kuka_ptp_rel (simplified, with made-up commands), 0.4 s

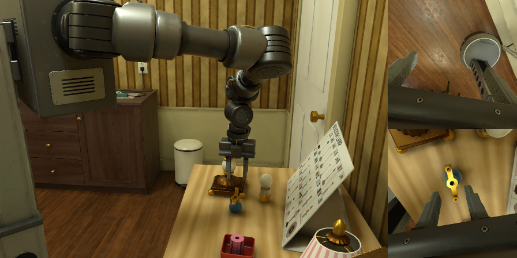R joints 83 22 -117 90 -60 -7 -63, 511 -195 890, 0 0 -100, 65 -76 0, 40. L joints 1 133 2 127 -63 35 136, 333 477 1273, 0 0 -100, 0 -100 0, 110. Torso joints 870. Base. Camera -174 -912 1364, 56 77 -31, 81 -59 -1

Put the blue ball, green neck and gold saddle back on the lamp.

R: PTP_REL {A1 -6.24, A2 -1.72, A3 -1.60, A4 -7.03, A5 4.77, A6 -1.84, A7 -4.06}
R: GRIP(52.0)
L: PTP_REL {A1 -0.16, A2 0.02, A3 0.06, A4 -0.09, A5 0.04, A6 -0.01, A7 0.00}
